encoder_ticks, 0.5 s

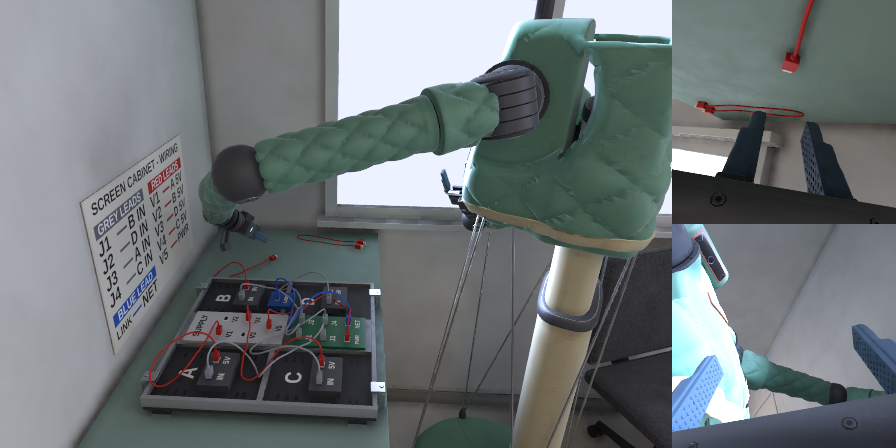R joints -45 29 -11 131 -8 76 58, 244 -188 1178, 20 47 86, 98 -15 -14, 110. L joints 75 40 -109 80 140 -48 87, 799 136 962, -16 -72 -68, 98 -20 -1, 31. Torso joints 933. Base. Camera -108 1272 1664, 44 -80 -41, -87 -48 1
1539,2373,1926,3537,1954,2917,2708,110,2901,2498,812,2956,3640,1507,3034,31,933,0,0,2048

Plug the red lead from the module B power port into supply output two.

1537,2374,1926,3538,1953,2918,2707,110,2814,2440,864,2875,3628,1476,2964,26,932,0,0,2048
